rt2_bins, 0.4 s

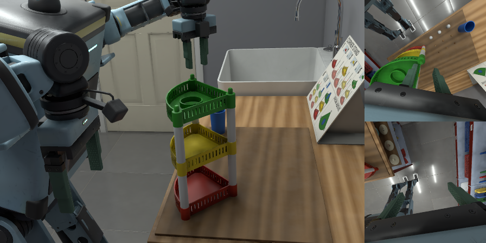R 268 -374 327, 0 0 -100, 0 -100 0, 110. L 369 195 353, 0 0 -100, 71 71 0, 39. Base. Camera 551 -901 676, -19 89 -41, 98 18 -7

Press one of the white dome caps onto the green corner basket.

0 128 128 128 128 128 128 0 105 168 87 127 127 128 157 128 128 128
